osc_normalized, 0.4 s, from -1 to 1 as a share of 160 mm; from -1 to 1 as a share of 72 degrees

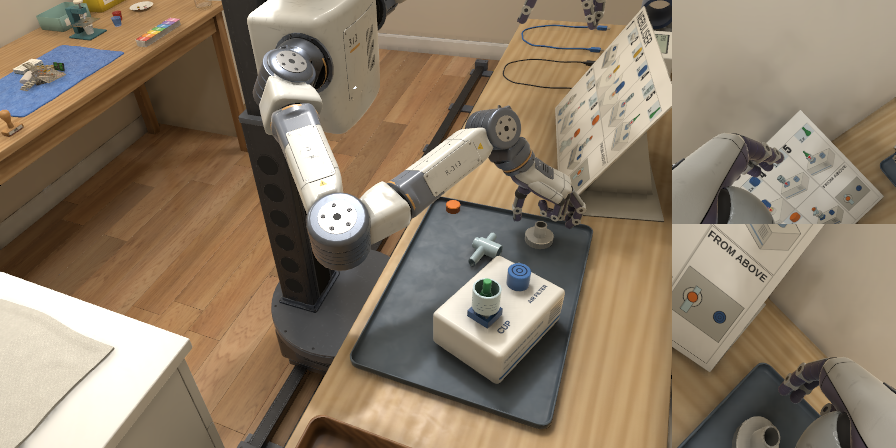R 555 -170 62, 0 0 -100, 99 17 0, 77, tips 15 1 124, 24 93 125, 7 93 125, -10 40 66, -22 39 60. L 513 -3 371, 0 0 -100, -100 0 0, 96, tips 15 12 123, 21 -106 124, 4 -106 125, -13 -107 122, -28 -104 102. Camera 616 -1060 796, -38 66 -65, 90 41 -10

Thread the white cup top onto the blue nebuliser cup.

[0.004, -0.004, -0.189, 0.000, 0.000, 0.007, -0.24, 0.001, 0.028, 0.000, 0.000, -0.031, 0.000, 0.000, -0.030, 0.000, 0.000, 0.000, 0.000, 0.000, 0.000, 0.000, 0.000, 0.000, 0.000, 0.000, 0.000, 0.000, -1.00, 0.000, 0.000, 0.000, 0.000, 0.000, 0.000, 0.000, 0.000, 0.000, 0.000, 0.000, 0.000, 0.000, 0.000, 0.000]
